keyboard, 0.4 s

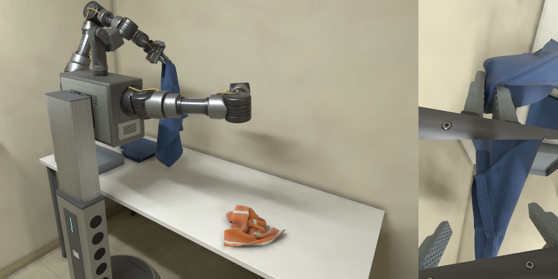R 12 396 1504, -65 42 64, -51 38 -77, 102. L -216 206 1670, 59 60 54, -39 80 -46, 11. Base. Camera 850, 1 36 93, 100 -4 0

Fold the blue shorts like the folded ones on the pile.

R> f18 w6 k2 q1 j2 x3 L> w1 e6 x5
